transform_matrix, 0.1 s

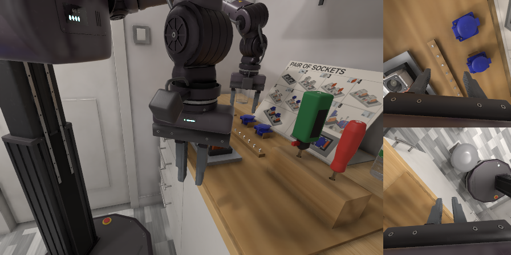R 467 -223 116, 1 0 -100, -100 5 -1, 19. L 566 201 110, 0 0 -100, 100 -2 0, 66. Base. Camera 512 -476 317, -17 90 -41, 98 21 5
right matrix: -0.052 -0.999 0.007 0.467 -0.999 0.052 -0.003 -0.223 0.002 -0.007 -1.000 0.116; gripper: 0.019
left matrix: 0.017 1.000 -0.004 0.566 1.000 -0.017 -0.002 0.201 -0.002 -0.004 -1.000 0.110; gripper: 0.066
base: 0.000 0.000 0.000

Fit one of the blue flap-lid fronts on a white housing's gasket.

right matrix: -0.052 -0.999 0.007 0.467 -0.999 0.052 -0.002 -0.223 0.002 -0.007 -1.000 0.116
left matrix: 0.342 0.940 -0.005 0.578 0.940 -0.342 0.000 0.233 -0.002 -0.005 -1.000 0.102
